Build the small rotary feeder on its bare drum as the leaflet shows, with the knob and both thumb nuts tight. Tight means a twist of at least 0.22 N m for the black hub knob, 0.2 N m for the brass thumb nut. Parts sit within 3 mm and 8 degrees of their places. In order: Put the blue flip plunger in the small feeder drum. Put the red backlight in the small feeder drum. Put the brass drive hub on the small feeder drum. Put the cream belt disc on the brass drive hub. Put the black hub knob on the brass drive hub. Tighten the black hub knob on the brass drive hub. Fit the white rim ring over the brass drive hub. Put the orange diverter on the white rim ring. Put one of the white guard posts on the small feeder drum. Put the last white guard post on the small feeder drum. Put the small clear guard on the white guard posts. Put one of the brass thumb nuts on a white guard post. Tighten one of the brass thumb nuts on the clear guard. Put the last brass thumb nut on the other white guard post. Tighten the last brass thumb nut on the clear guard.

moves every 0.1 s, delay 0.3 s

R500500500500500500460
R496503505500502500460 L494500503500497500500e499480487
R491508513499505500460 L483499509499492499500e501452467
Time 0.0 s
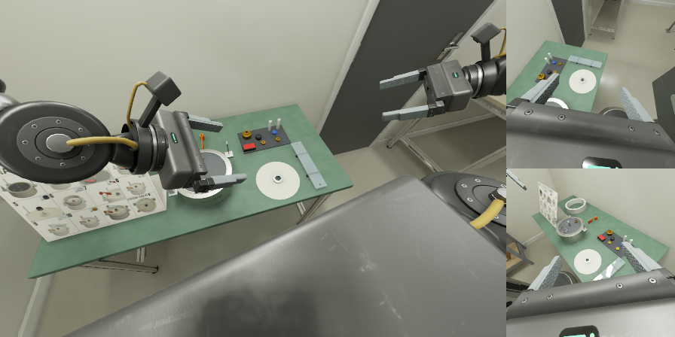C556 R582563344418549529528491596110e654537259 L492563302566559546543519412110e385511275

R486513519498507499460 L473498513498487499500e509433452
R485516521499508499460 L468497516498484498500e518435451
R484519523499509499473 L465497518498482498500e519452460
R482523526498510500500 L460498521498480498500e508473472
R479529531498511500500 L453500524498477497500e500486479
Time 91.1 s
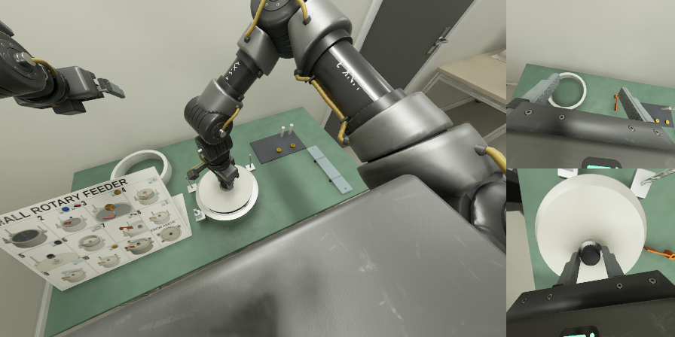C556 R477635323500600500418500558041e516522342 L405562341473567569593500536110e386487254

R500500500500445500500
R501500500500449500500
R500500499500467500500
R500499500
hold
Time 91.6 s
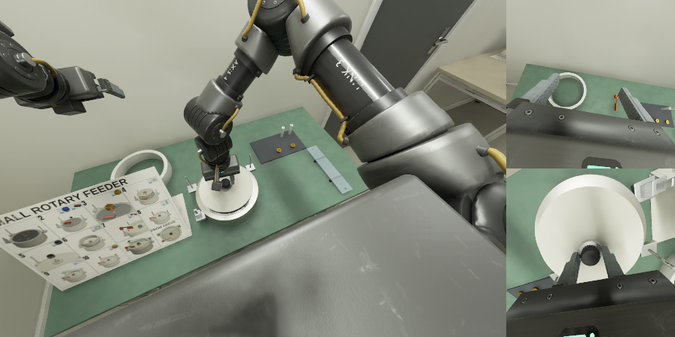C556 R477635323500600500407500463041e515521341 L405562341473567569593500536110e386487254

R500500500500500500460
hold
hold
hold
hold
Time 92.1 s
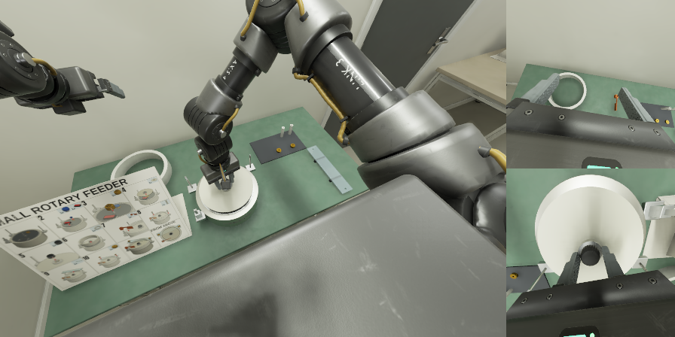C556 R477635323500600500417500445041e515520340 L405562341473567569593500536110e386487254

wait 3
R500500500500523501500
R500500500500545501500e505505505
R500500500500553501500
R500500500500554501500
R500500500500554501500
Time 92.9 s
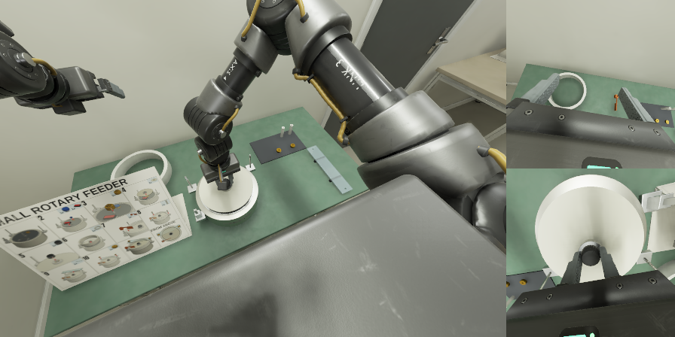C556 R477635323500600500407500464033e515520341 L405562341473567569593500536110e386487254

R500500500500554501500
R500500500500555501500e505507504
R500500500500555501500
R500500499500554500500
R500500500500554500500
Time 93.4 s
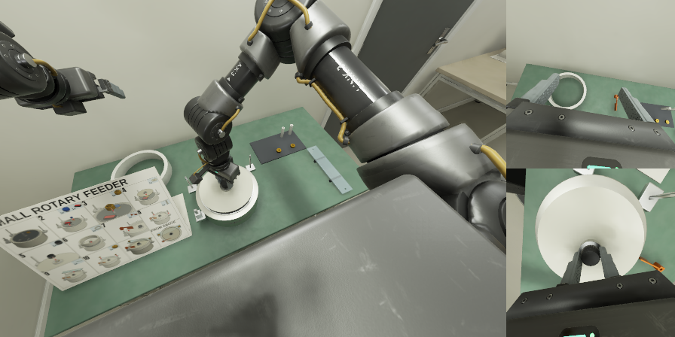C556 R477636323500600500419500558033e518525344 L405562341473567569593500536110e386487254

R500500499500555500500
R500500499500555500500e504508504
R500500499500555500500
R500500500500555500500
R500500500500555500500e502507502
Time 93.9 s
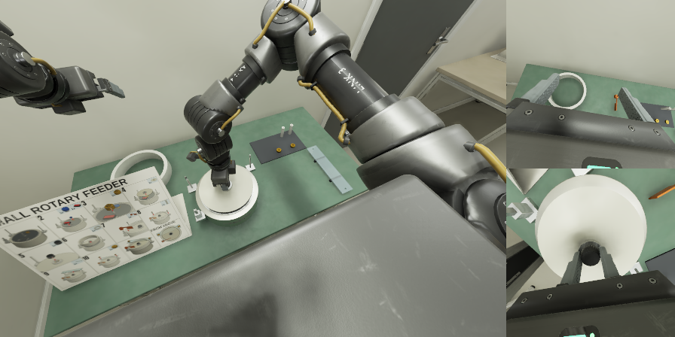C556 R477635323500600500504500600033e520529346 L405562341473567569593500536110e386487254

R500500500500554500500
R500500499500555500500
R500500499500554500500
R500500499500554500500
R500500499500551500500e501506501
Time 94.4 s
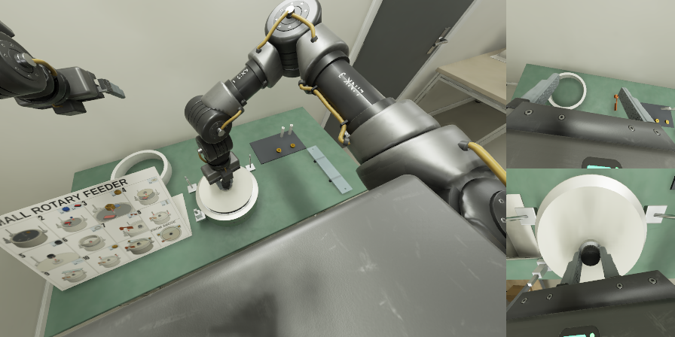C556 R477636323499600500586501551033e522533348 L405562341473567569593500536110e386487254

R500500499500533500500
R500500499500512500500
hold
hold
R500500499500500500510
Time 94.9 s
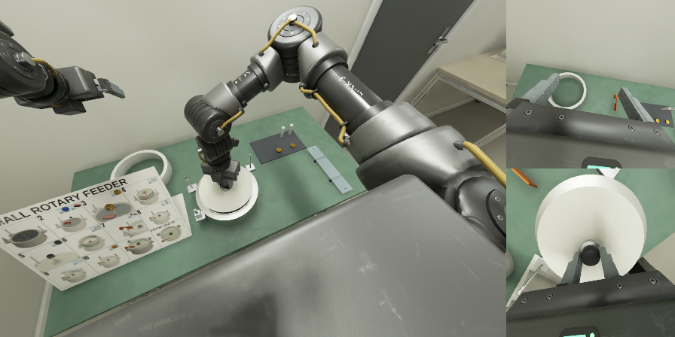C556 R477635323499600500597501476033e524537349 L405562341473567569593500536110e386487254

R500500499500500500509
hold
hold
R500500501500496500500
R500500501500478500500
R500499500500458500500
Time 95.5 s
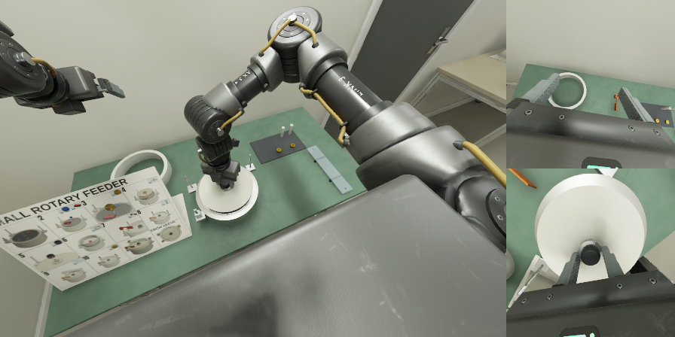C556 R477636323499600500597501475042e524537349 L405562341473567569593500536110e386487254

R500499499500447500500
R500499500500445500500e495490496
R500500500500444500500
R500500500500445500500
R500500500500445500500
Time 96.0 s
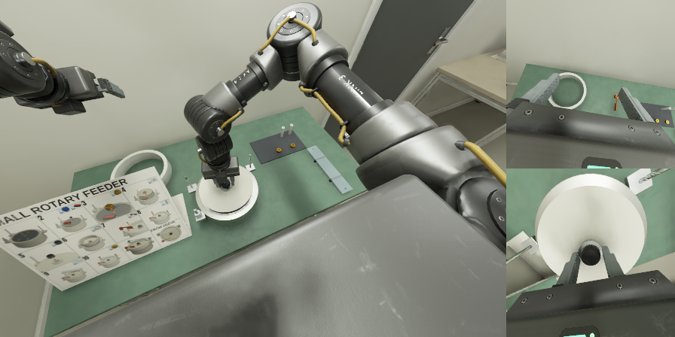C556 R477635323500600500597501525042e523536349 L405562341473567569593500536110e386487254

R500499500500445500500e496489496
R500500500500445501500
R501500500500445501500
R501500500500445500500
R500500500500449500500e493490494
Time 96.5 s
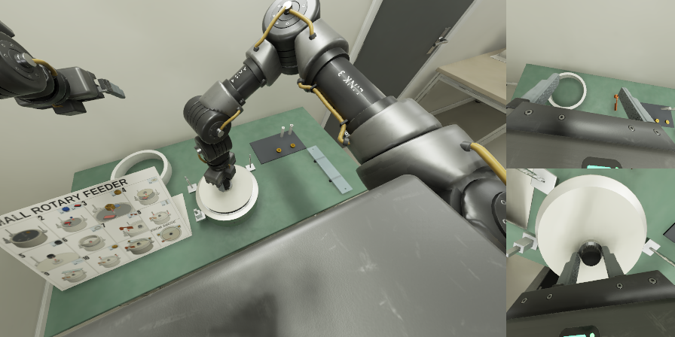C556 R477636323500600500530500595042e521531347 L405562341473567569593500536110e386487254

R500500501500467500500
R500499500500487500500
hold
R500500500500500500460
R500500500500500500460
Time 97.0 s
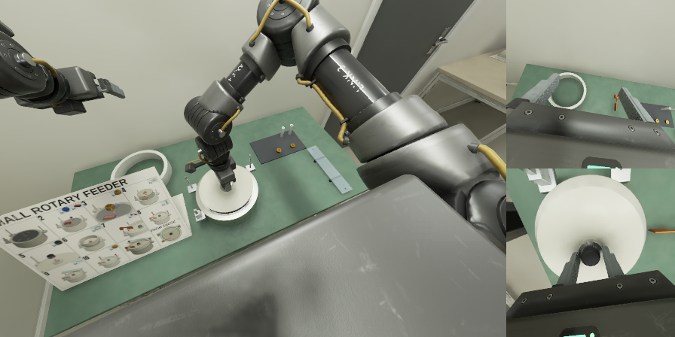C556 R477636323500600500446500584042e519526345 L405562341473567569593500536110e386487254

R500500499500500500460
R500500499500501500467
hold
hold
hold
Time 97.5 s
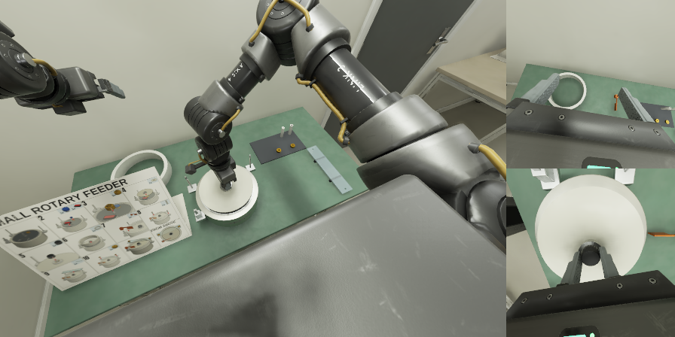C556 R477636323500600500444500583032e519526345 L405562341473567569593500536110e386487254

hold
R500500500500522500504
R500500500500545500500
R500500500500555500500
R500500500500555500500
R500500499500557500500e503508503
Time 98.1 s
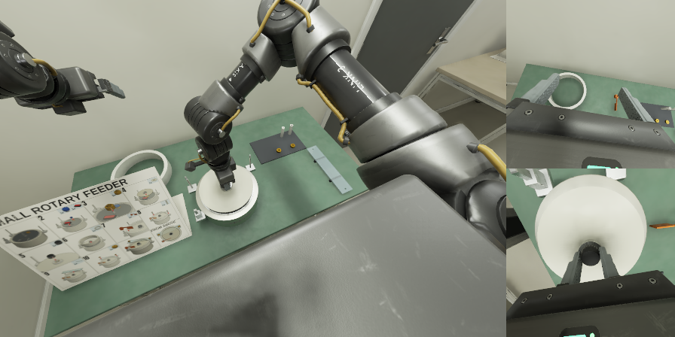C556 R477636323500600500463500593032e519527345 L405562341473567569593500536110e386487254

R500500499500557500500
R500500499500557500500
R500500499500559500504
R500500499500558500500e503508503
R499500500500554500504
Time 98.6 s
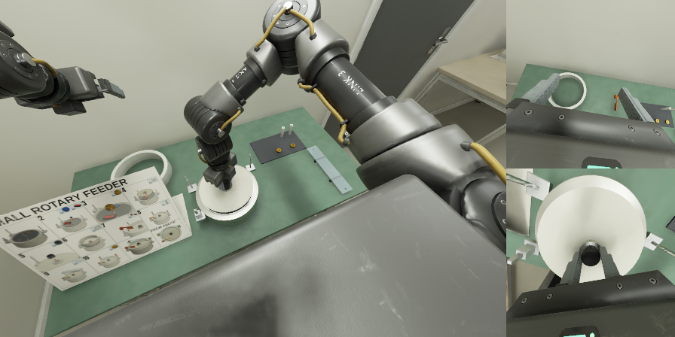C556 R477636323500600500558500581034e521532347 L405562341473567569593500536110e386487254

R500500500500535500504
R500500500499514501500
R500500500500504500504
hold
hold
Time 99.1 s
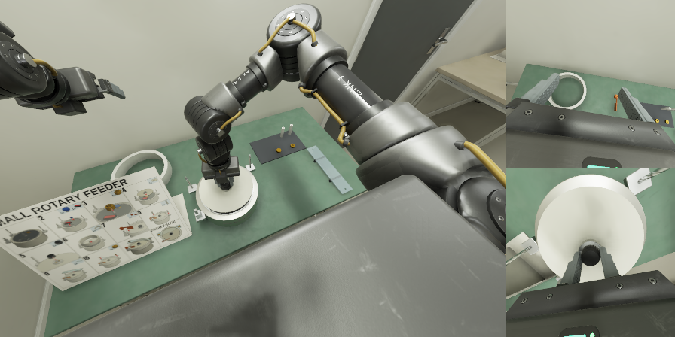C556 R477636323500600500599500514033e523536349 L405562341473567569593500536110e386487254

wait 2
R500500500500509500500
R500500500500515500500
R500500500500513500500
hold
R500500499500503500500
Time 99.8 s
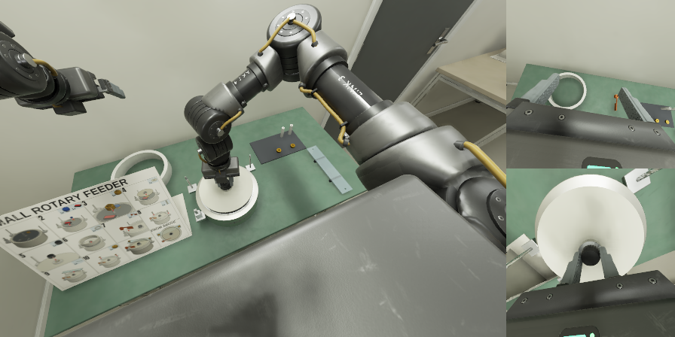C556 R477636323500600500600500510033e523537349 L405562341473567569593500536110e386487254

hold
hold
R500500500500501500510
R500500500500501500508
hold
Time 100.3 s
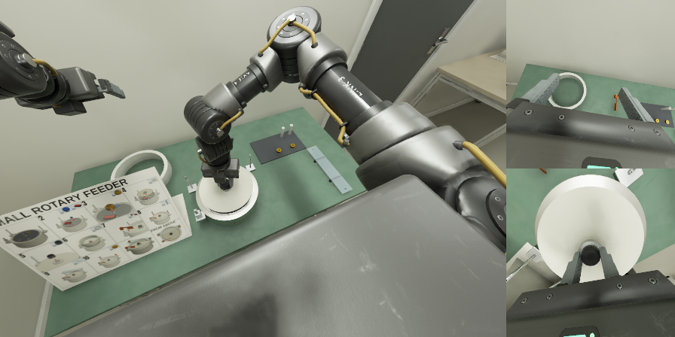C556 R477636323500600500600500499033e523537349 L405562341473567569593500536110e386487254

hold
R500498500 L499501500500500500460
R500489500 L496506498498497498460
R501478502 L491513496496495496460
R506469513504498501500e512470499 L485522494493492494460
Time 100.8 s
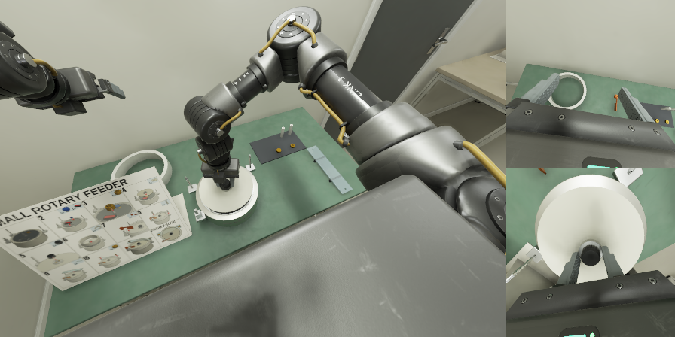C556 R477636323500600500600500498041e523537349 L405562341473567569593500536110e386487254

R512466525509496502500 L480531492492490492460
R518470536512494502500 L480539492491488491460e484525510
R521478543514493502500 L480545492491488491469e481533512
R522488548516493502500 L480549492491489491500
R523496548517493503500 L480549492491489492500
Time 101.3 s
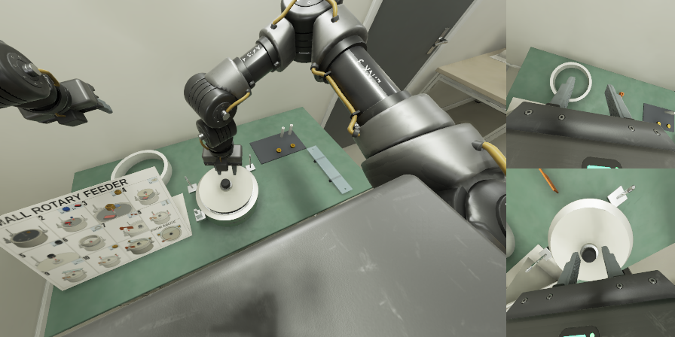C556 R480623330497600509600502502041e528526349 L398573338472576559588495548050e383491256

R523499547517492503500 L481549492491489492500e483538510
R524499548517492503500 L481549492492489492500
R523498547517492502500 L481549492492489492500
R523498547517492503500 L481549491491489491500
R522498547517493503500e541511505 L481548491491489491500
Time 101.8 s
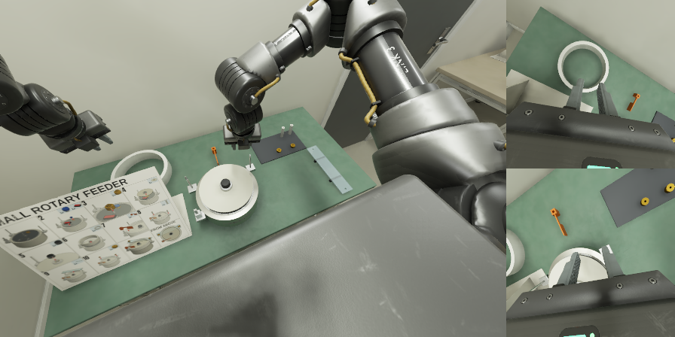C556 R492618355489593536598505517041e543521351 L388599334475589539574491566026e374509262

R522498546516493503500e544513503 L482547492492489492500
R520497543515493503500e546516501 L481547491491488492500e493540506
R518498538514494503500e545518499 L481547491491488491500
R514498529511495502500 L482544491492489492500
R510498519508497501500 L484539493493491493500
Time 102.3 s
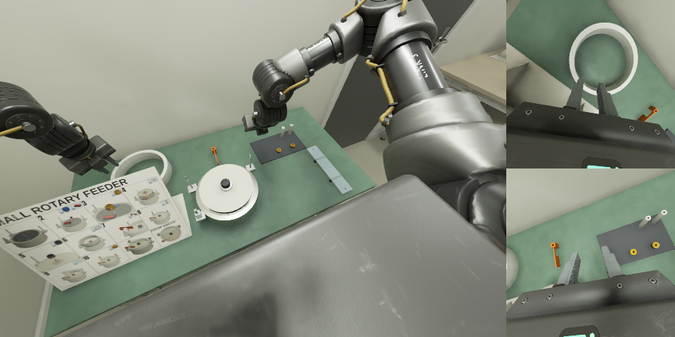C556 R503617379478578559595502532041e564526355 L378625330484597520558493581026e369527265

R505498510504498501500 L485534493493491493500
L487529494494492494500
L490522496495494495500
L493515497497496497500
L496508498499497499500
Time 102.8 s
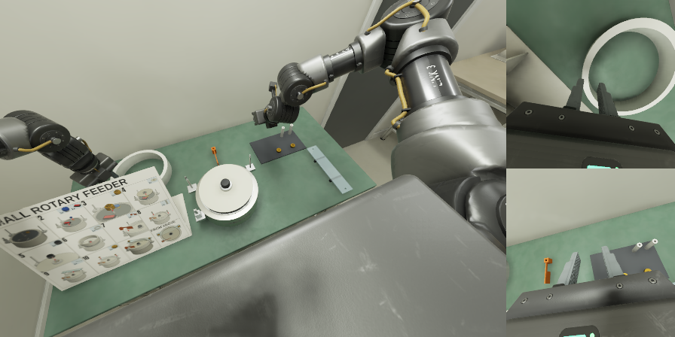C556 R509616391473568568593500538041e580532354 L369645325496600504541498591026e368545269

hold
L500499500500500500500
hold
hold
L500507500
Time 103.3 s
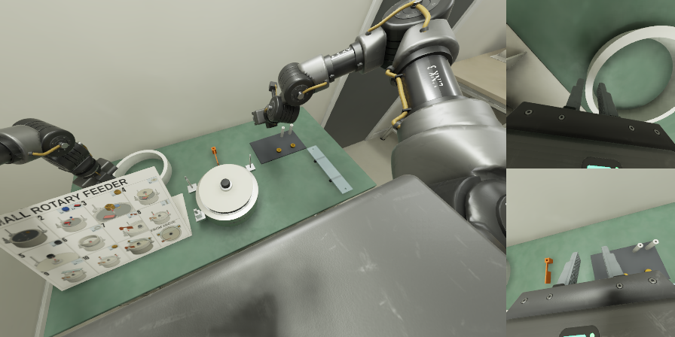C556 R509616391472568568593500538041e581533354 L366651324500600500536500593026e370551271

L500514499
L500518499
L500518500
L500516499
L500512499
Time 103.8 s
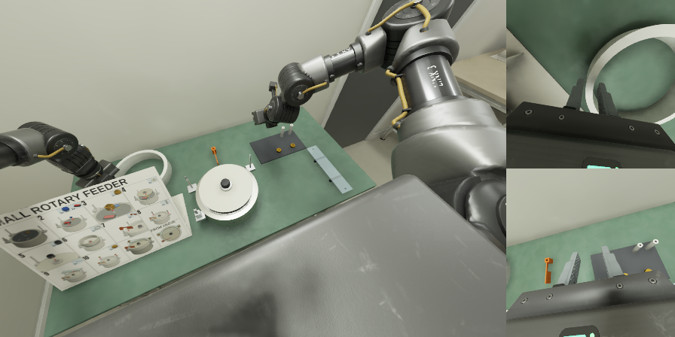C556 R509616391472568568593500538041e581533354 L366654324500600500536500593026e370553271

L500507499
L500502500
hold
L500500500500500500474
hold
